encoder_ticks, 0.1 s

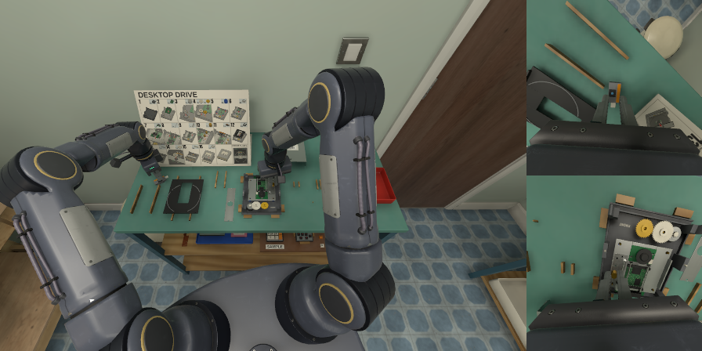R joints -17 46 -18 102 -12 36 13, 474 -172 39, 0 0 -100, -1 100 0, 10. L joints 10 60 10 61 -33 62 -59, 621 254 39, 0 1 -100, 94 34 0, 19. Torso joints 540. Base. Head -15 54. Camera 45 -18 724, 56 -15 -82, -26 -97 0
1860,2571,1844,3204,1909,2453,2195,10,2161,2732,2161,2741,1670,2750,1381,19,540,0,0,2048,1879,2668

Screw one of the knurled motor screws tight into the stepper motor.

1799,2588,1760,3203,2017,2449,2456,0,2161,2732,2161,2741,1670,2750,1381,19,540,0,0,2048,1880,2668
